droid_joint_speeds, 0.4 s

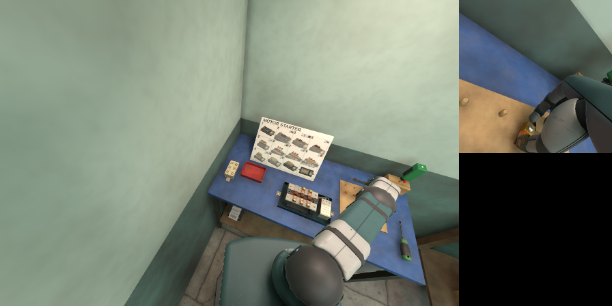R joints 50 94 36 14 -8, 547 -564 29, -6 -5 -100, 72 -69 -1, 13, tips 15 26 124, 15 65 126, 7 43 74. Torso joints 811. Base. Camera 16 180 956, 62 6 -78, 9 -100 0

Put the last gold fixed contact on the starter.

[0.00, 0.02, -0.04, 0.01, -0.03, 0.89, -0.001, 0.003, 0.000, 0.000, 0.000, 0.000, 0.000, 0.000, 0.000, 0.000, 0.000, 0.000, 0.000]
